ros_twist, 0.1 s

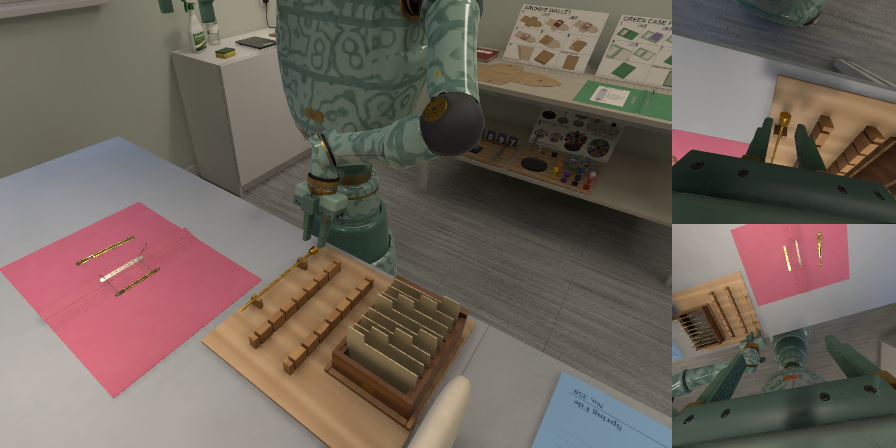R 410 -35 1269, 0 0 -100, 0 -100 0, 110. L 314 146 813, 26 1 -97, -6 100 0, 32. Base. Camera 802 623 1389, -60 -51 -62, -65 76 0

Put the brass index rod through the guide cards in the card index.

right_twist: {linear: {x: 0.000, y: 0.000, z: 0.000}, angular: {x: 0.00, y: 0.00, z: 0.00}}
right_gripper: {position: 0.110}
left_twist: {linear: {x: 0.009, y: 0.002, z: -0.075}, angular: {x: 0.00, y: 0.00, z: 0.00}}
left_gripper: {position: 0.030}
cmd_vel: {linear: {x: 0.000, y: 0.000}, angular: {z: 0.00}}
